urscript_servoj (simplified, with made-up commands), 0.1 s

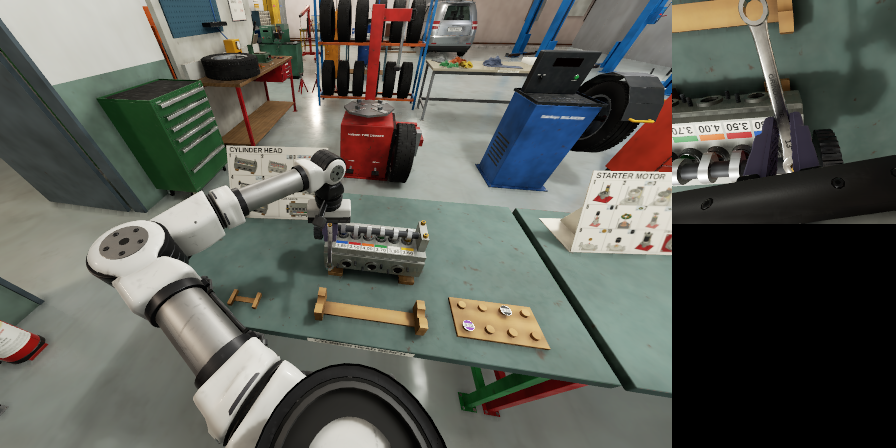R joints -68 98 87 111 80 90 -51, 691 92 991, -2 -1 -100, -14 99 -1, 14. Torso joints 676. Base. Camera 251 12 1472, 71 10 -69, 14 -99 0
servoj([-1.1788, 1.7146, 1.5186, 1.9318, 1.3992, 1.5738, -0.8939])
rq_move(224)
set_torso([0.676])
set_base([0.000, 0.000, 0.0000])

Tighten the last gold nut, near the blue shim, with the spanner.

servoj([-1.1972, 1.7038, 1.5128, 1.9236, 1.4089, 1.5886, -0.6590])
rq_move(254)
set_base([0.000, 0.000, -0.0002])
